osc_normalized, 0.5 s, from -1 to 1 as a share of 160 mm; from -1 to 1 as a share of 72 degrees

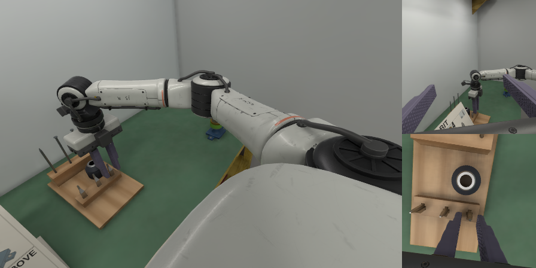R 566 -263 59, 0 0 -100, 0 -100 0, 29. L 381 177 472, 45 -89 -7, -88 -46 11, 128. Base. Head -58 38. Camera 116 -73 514, 42 -66 -62, -85 -53 0

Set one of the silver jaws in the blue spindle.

[0.000, 0.000, -0.034, 0.000, 0.000, 0.000, 1.00, 0.000, 0.000, 0.000, 0.000, 0.000, 0.000, -1.00, 0.000, 0.000, 0.000, 0.000, 0.000]
